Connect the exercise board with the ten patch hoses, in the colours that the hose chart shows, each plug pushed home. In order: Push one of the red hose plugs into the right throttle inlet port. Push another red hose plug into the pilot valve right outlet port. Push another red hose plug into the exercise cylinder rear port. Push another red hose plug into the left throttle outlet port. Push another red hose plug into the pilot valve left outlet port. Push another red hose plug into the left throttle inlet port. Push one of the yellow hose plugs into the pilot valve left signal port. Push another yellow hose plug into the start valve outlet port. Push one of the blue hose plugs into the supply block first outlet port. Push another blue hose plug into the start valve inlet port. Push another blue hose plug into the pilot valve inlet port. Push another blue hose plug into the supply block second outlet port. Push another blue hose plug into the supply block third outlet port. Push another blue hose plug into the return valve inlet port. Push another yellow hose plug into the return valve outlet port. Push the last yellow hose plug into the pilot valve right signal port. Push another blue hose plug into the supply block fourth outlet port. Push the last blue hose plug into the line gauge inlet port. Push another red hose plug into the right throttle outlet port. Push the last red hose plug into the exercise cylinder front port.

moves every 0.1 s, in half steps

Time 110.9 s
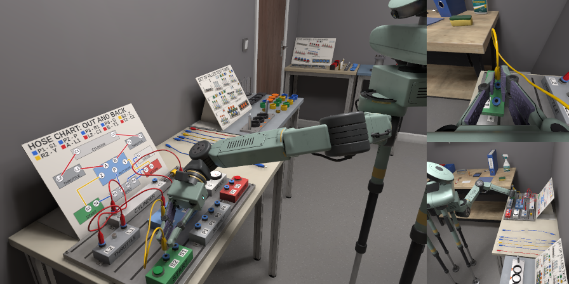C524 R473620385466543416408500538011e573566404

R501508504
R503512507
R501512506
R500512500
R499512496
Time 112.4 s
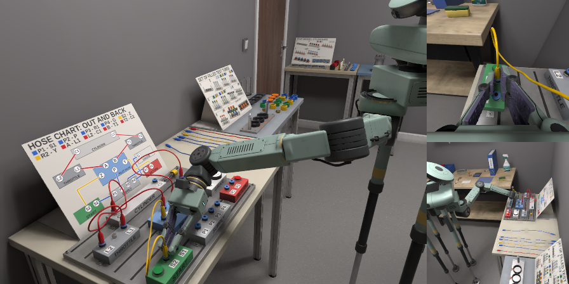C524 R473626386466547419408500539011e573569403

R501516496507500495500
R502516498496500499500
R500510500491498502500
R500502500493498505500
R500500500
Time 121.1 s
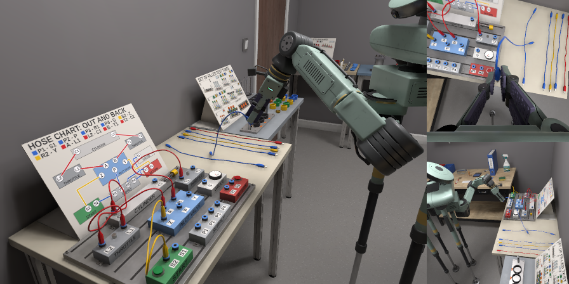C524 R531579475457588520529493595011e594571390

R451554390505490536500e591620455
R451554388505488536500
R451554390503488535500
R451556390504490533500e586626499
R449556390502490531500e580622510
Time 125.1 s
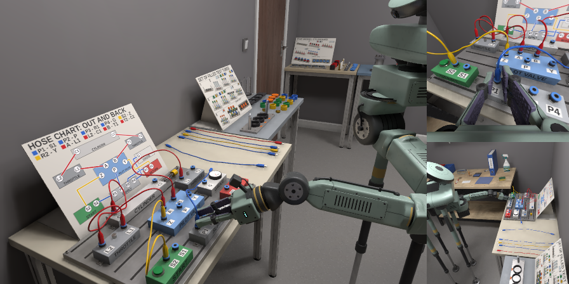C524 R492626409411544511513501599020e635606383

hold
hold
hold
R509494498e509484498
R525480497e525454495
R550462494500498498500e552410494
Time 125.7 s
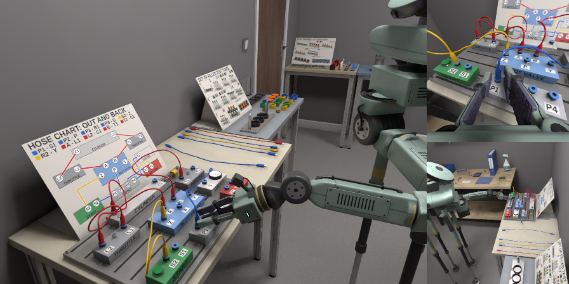C524 R495624408411543511513500599024e638602382

R579448491501496496500e577394503
R585448515501488486500e566414509
R569456561499474473500e512438502
R539470600501462465500e434430493
R512480613501454464500e359426490
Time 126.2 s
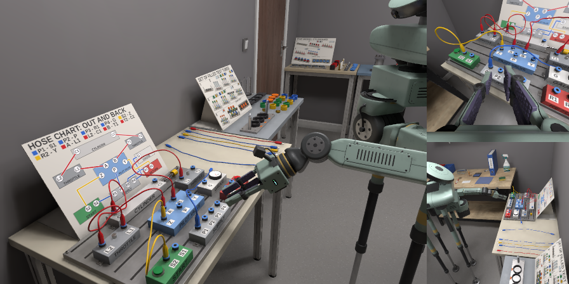C524 R512612418418557497495499600024e644581382

R494492613505454462500e316424504
R486494609508454461500e300414530
R483496605512454462500e308418553
R481496604516452462500e321434570
R478498598517454465500e345454579
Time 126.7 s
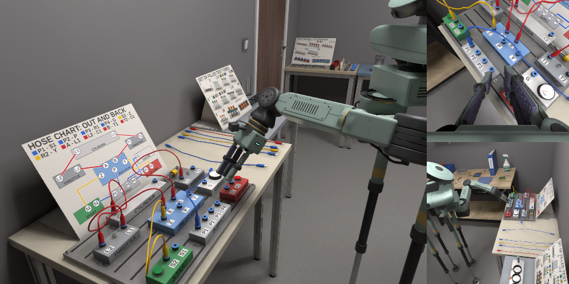C524 R509611443444580476459499591024e598562390

R479500596519454465500
R479500594523454468500
R479504594526454471500
R477508593530454473500e415516569
R478510591531456476500e431520562
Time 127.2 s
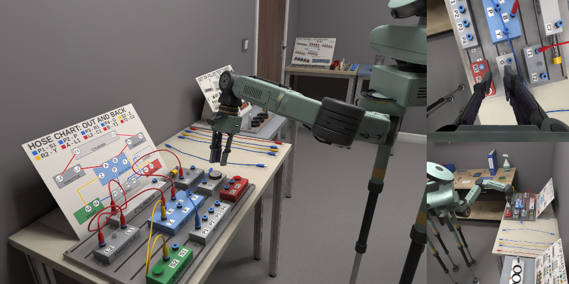C524 R503612470484597480423500564024e568560410

R477512593533454478500e440526555
R477520593534454482500e450536545
R477532595535456487500e458544536
R478544598537456489500e466556526
R481556586532462492500e474558517
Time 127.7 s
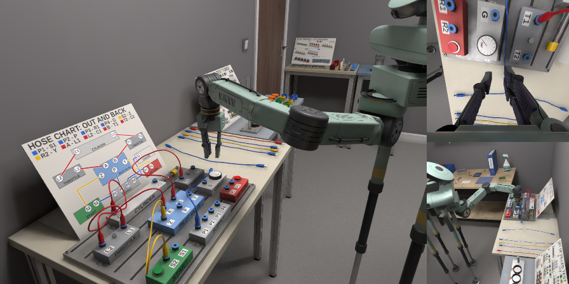C524 R498618494503600508404500528024e555570422

R487566567525472495500e484556507
R491564543516482499500e492546500
R496554520e496534497
R499532504
R500514498
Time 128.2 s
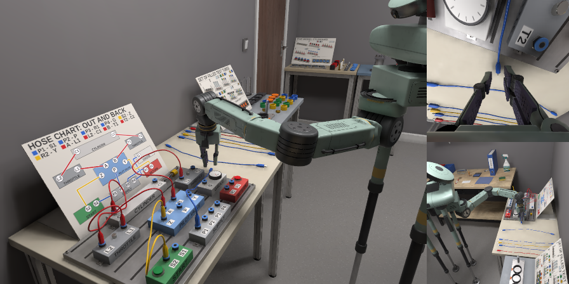C524 R496632505503598521401500513024e553580424

hold
R500500500
hold
R498506500
R498514502
R500522502
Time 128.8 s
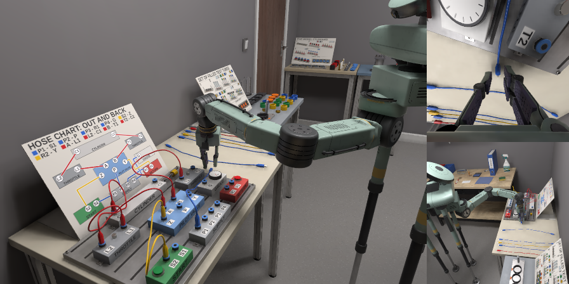C524 R495634504503598521401500514024e552581423

R500522502
R500518500
R500514500
R500510500
hold
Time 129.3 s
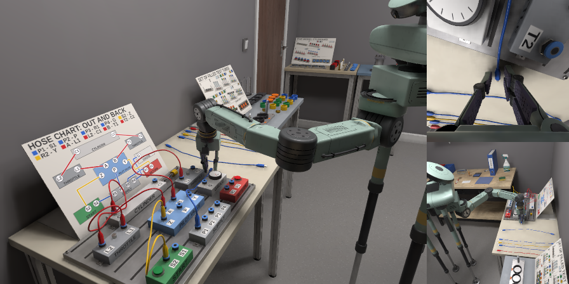C524 R495638505503598521401500514024e552584423

hold
hold
R500500500500500500476
hold
hold
hold
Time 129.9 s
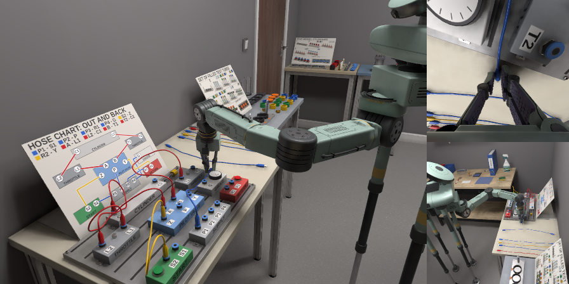C524 R495638505503598521401500514012e552584423

hold
hold
hold
hold
R500488500
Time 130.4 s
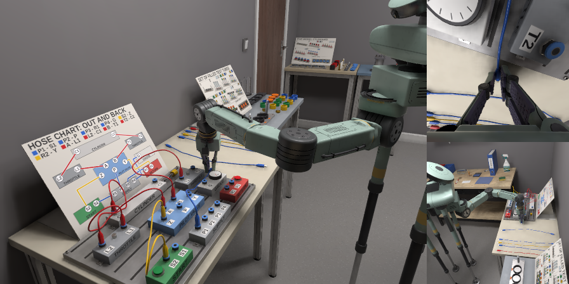C524 R495638505503598521401500514011e552584423

R500466498e502476500
R498436487494504501500
R496408469485512503500
R494392446475522505500e505424513
R493388425466530507500e514412511
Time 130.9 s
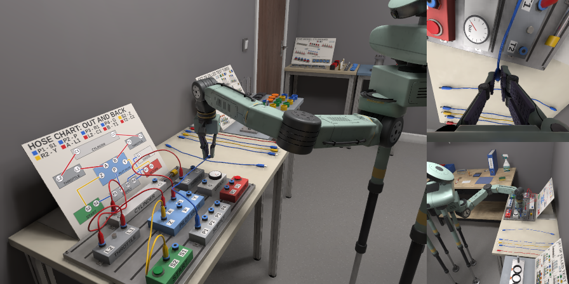C524 R495621499502599511402499522011e553572425

R492402409461534511500e522416504
R491420392456538514500e533428488
R491442382455540520500e545442470
R490460376456540524500e556452454
R491478374458538524500e565466442
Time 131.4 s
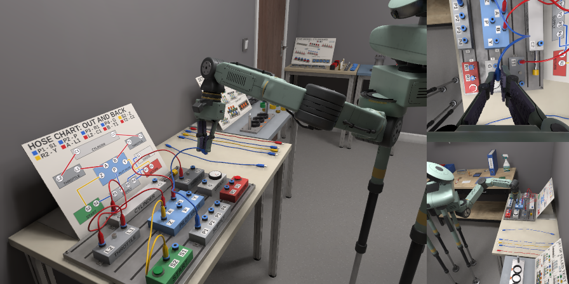C524 R492602471484596477415499553011e563555419

R492490374460538527500
R491498370463540531500e580516414
R491502370467540534500e592534406
R490508367469538535500e608536407
R490512365472538537500e625536415
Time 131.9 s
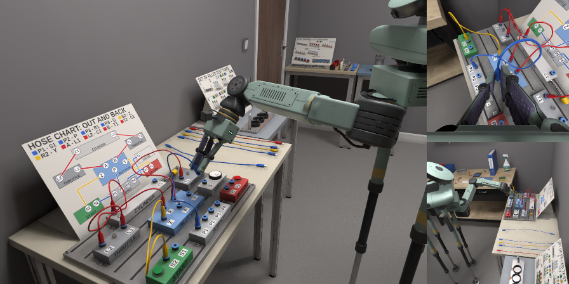C524 R490601434445573460441500581011e585558398

R490518367476536536500e634552421
R490522367480534537500e634568433
R489534373483532533500
R487552379487528532500
R482564394491522525500
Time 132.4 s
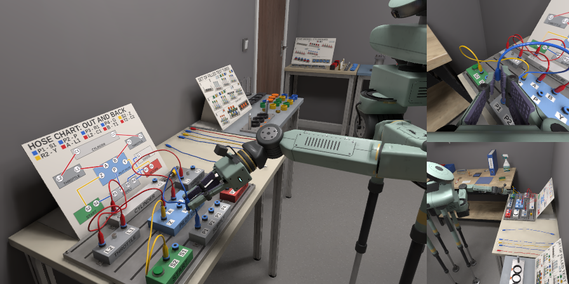C524 R487610401417547470466500594011e617575382

R473566419495512515500
R466552446499506506500
R464536468
R473518484
R485508495502498500500
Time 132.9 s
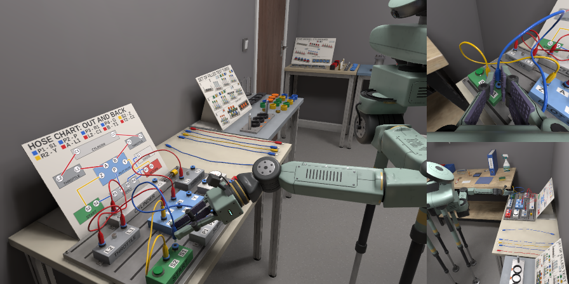C524 R480619391414543473470501596011e619586381

hold
hold
hold
hold
hold
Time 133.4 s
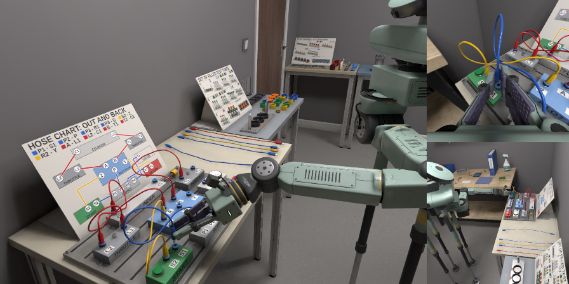C524 R479620391414543473470500595011e618587381

hold
hold
hold
hold
hold
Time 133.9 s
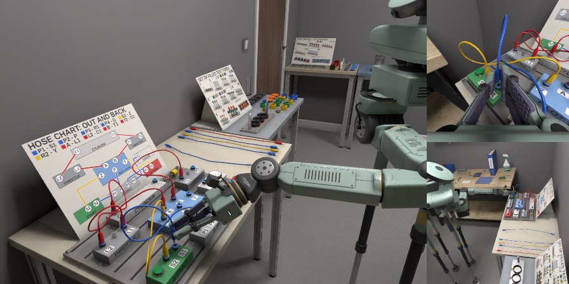C524 R479620391414543473470500595011e618587381

hold
hold
hold
R504508503500500498500
R505514505
R501518504500500498500
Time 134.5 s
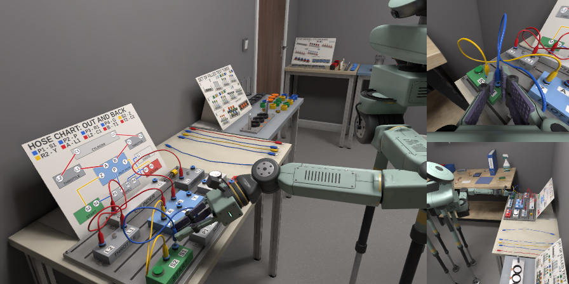C524 R480621392414544473470500595011e618587381

R496516501500500498500
R496518499501500496500
R500522500
R500528498503500495500
R500528498
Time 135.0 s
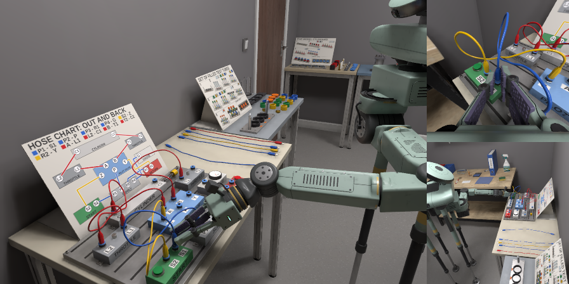C524 R479624392415545473470500595011e617589381

R500528498500500498500
R502528498500500502500
R500524498503498496500
R498518498505498487500
R496518497506500479500
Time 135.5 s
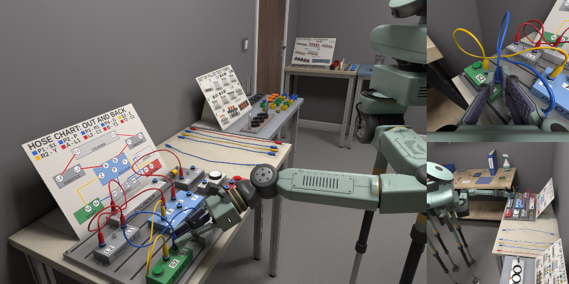C524 R479625392416546473470500595011e617590381

R495518497506500479500
R496518497504498491500
R500518498499498504500
R502510500498500510500
R500502500498500508500
